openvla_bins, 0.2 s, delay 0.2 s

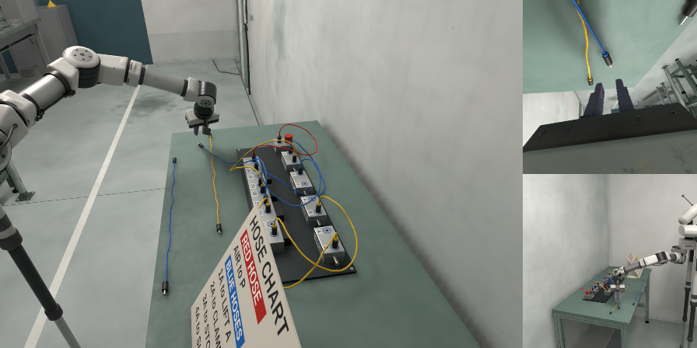R -234 -165 1314, -25 42 87, -88 28 -38, 22. Base. Camera 648, -2 -84 -55

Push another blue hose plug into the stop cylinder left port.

129 144 135 128 120 123 52 128 128 128
